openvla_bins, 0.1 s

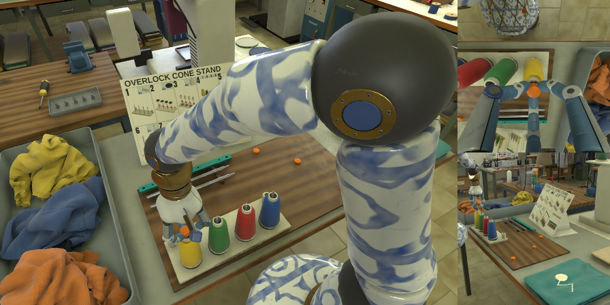R -99 176 629, 0 72 70, -100 -3 4, 16, tips 0 -16 145, 14 8 145, -14 8 145. Base. Camera 732, -1 -72 -70

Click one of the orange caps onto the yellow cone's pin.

128 126 126 128 128 128 2 128 128 128 128 128 128 128 128 128 128 128 128
